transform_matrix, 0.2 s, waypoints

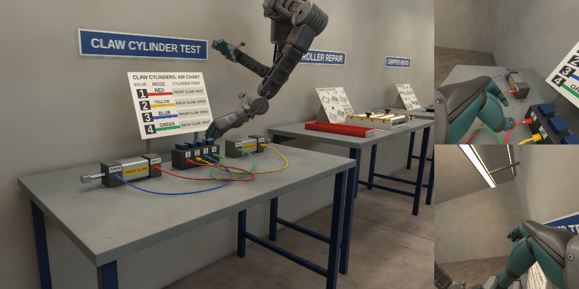R 300 118 520, -34 85 -41, 60 53 60, 96, tips 15 -12 123, 21 106 124, 4 106 125, -13 107 122. L 241 576 164, 58 -37 -73, -54 -84 0, 16, tips 15 -25 125, 15 -69 125, 6 -44 74, -10 -40 66. Base. Camera -112 1824 413, 25 -94 -21, -97 -26 1
right matrix: -0.727 0.598 -0.338 0.300 0.044 0.532 0.846 0.118 0.685 0.600 -0.413 0.520; gripper: 0.096; thumb: 0.015 -0.012 0.123; index: 0.021 0.106 0.124; middle: 0.004 0.106 0.125; ring: -0.013 0.107 0.122
left matrix: 0.614 -0.538 0.578 0.241 -0.390 -0.843 -0.371 0.576 0.687 0.002 -0.727 0.164; gripper: 0.016; thumb: 0.015 -0.025 0.125; index: 0.015 -0.069 0.125; middle: 0.006 -0.044 0.074; ring: -0.010 -0.040 0.066
base: 0.000 0.000 0.000

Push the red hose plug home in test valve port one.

right matrix: -0.727 0.598 -0.338 0.300 0.045 0.532 0.845 0.118 0.686 0.599 -0.413 0.519
left matrix: 0.611 -0.539 0.581 0.233 -0.389 -0.843 -0.373 0.578 0.690 0.002 -0.724 0.174; thumb: 0.015 -0.024 0.124
